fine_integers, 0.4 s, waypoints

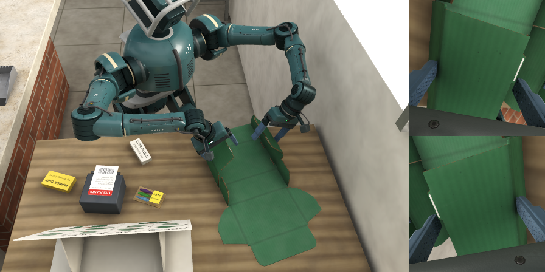R 473 -54 116, 13 45 -88, -26 -84 -47, 97. L 524 109 116, -14 -45 -88, -26 -84 47, 98. Base. Camera 996 -550 1061, -50 40 -77, 61 79 2
47309,-5359,11593,-26212,3957,-891,9691,52399,10854,11583,26271,-3942,-1030,9764,0,0,0

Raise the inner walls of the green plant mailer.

46251,-8967,11121,-26355,3966,-874,9691,54004,15525,11113,27363,-4228,-859,9765,-58,16,-1
